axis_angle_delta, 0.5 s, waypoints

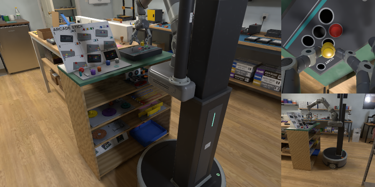R 684 -186 977, 0 0 -100, 65 76 -1, 28, tips 0 -27 176, 30 94 176, 0 25 178, -30 95 176. Base. Camera -544 697 1335, 72 -50 -49, -58 -82 -2

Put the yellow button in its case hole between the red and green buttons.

position: 0.0 0.0 -2.2; rotation: -0.32 -0.76 0.57 0.1; gripper: 1.3; thumb: 0.0 0.7 -0.2; index: 0.0 0.0 0.0; middle: 0.0 -1.0 -0.3; ring: 0.0 0.0 0.0
base: 0.0 0.0 0.0
